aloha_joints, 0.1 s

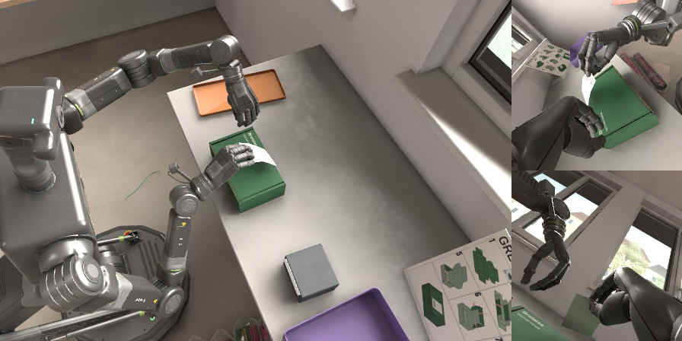R joints 33 6 -34 125 -27 -45 33, 565 -17 930, 88 22 -42, 41 11 91, 0, tips 15 42 123, 22 52 125, 4 53 124, -12 50 121, -28 50 109. L joints 94 30 -58 70 100 -87 -45, 603 121 895, 0 0 -100, -9 100 0, 9, tips 15 -34 124, 21 -58 125, 4 -59 125, -12 -59 121, -28 -62 109. Torso joints 147. Base. Camera 350 -543 1817, 21 45 -87, 91 -41 1
[1.641, 0.516, -1.010, 1.223, 1.739, -1.527, -0.786, 0.10, 0.015, -0.034, 0.124, 0.021, -0.058, 0.125, 0.004, -0.059, 0.125, -0.012, -0.059, 0.121, -0.028, -0.062, 0.109, 0.569, 0.105, -0.589, 2.188, -0.478, -0.780, 0.571, 0.00, 0.015, 0.042, 0.123, 0.022, 0.052, 0.125, 0.004, 0.053, 0.124, -0.012, 0.050, 0.121, -0.028, 0.050, 0.109, 0.147, 0.000, 0.000, 0.000]

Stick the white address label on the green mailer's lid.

[1.640, 0.515, -1.011, 1.222, 1.739, -1.526, -0.787, 0.09, 0.015, -0.034, 0.124, 0.021, -0.059, 0.125, 0.004, -0.059, 0.126, -0.012, -0.059, 0.121, -0.028, -0.062, 0.109, 0.561, 0.147, -0.601, 2.192, -0.471, -0.761, 0.613, 0.00, 0.017, 0.052, 0.119, 0.020, 0.042, 0.121, 0.004, 0.049, 0.121, -0.012, 0.050, 0.121, -0.028, 0.050, 0.109, 0.147, 0.000, 0.000, 0.000]
